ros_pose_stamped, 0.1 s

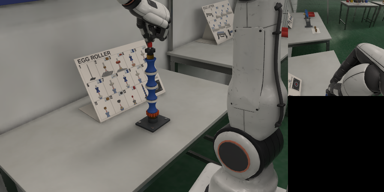R 507 -295 374, 36 -33 -87, -68 -73 0, 0, tips 22 59 176, 23 75 178, 9 62 104, -14 57 92, -30 56 83. Base. Camera -34 513 617, 52 -73 -44, -82 -57 -5
pose: {position: {x: 0.5068, y: -0.2946, z: 0.3743}, orientation: {x: 0.901, y: -0.352, z: 0.237, w: 0.092}}
gripper: {position: 0.0000}
thumb: {thumb_x: 0.0218, thumb_y: 0.0586, thumb_z: 0.1764}
index: {index_x: 0.0234, index_y: 0.0746, index_z: 0.1779}
middle: {middle_x: 0.0087, middle_y: 0.0615, middle_z: 0.1036}
ring: {ring_x: -0.0137, ring_y: 0.0572, ring_z: 0.0921}
little: {little_x: -0.0301, little_y: 0.0555, little_z: 0.0833}
base: {forward: 0.0000, left: 0.0000, turn_left: 0.000}

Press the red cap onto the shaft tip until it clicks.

pose: {position: {x: 0.5064, y: -0.2948, z: 0.3673}, orientation: {x: 0.901, y: -0.353, z: 0.236, w: 0.092}}
thumb: {thumb_x: 0.0247, thumb_y: 0.0882, thumb_z: 0.1645}
index: {index_x: 0.0294, index_y: 0.0449, index_z: 0.1650}
middle: {middle_x: 0.0087, middle_y: 0.0614, middle_z: 0.0985}
ring: {ring_x: -0.0137, ring_y: 0.0570, ring_z: 0.0882}
little: {little_x: -0.0292, little_y: 0.0566, little_z: 0.0795}
base: {forward: -0.0001, left: 0.0001, turn_left: 0.000}
